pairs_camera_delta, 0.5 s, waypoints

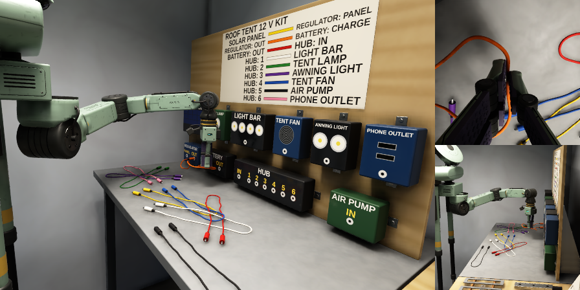R -42 72 1050, -5 99 16, 18 17 -97, 3. Base. Camera 350, 5 -99 -16

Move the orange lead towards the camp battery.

position x=+29 y=+75 z=+11 rotation rx=+0.5 ry=-3.8 rz=-1.3 grip=-3
